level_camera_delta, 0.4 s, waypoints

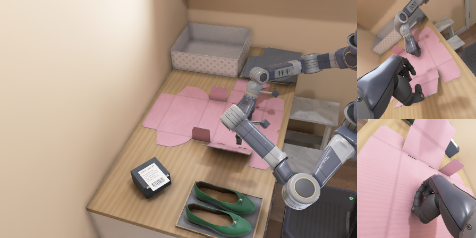R 202 1212 1209, -2 100 -1, -64 -2 -77, 0, tips 17 40 105, 20 50 106, 6 45 63, -10 43 56, -22 42 51. L 143 1031 963, 0 100 0, -24 0 -97, 14, tips 17 -26 106, 17 -68 107, 6 -43 74, -10 -40 66, -21 -39 60. Base. Camera 2009, -6 69 72, 100 9 0

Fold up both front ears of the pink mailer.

R506482505502500500500t501505496i500499497m500499502r500498504l501499502 L526504493507490512499t500500500i500500500m500500500r500500500l500500500
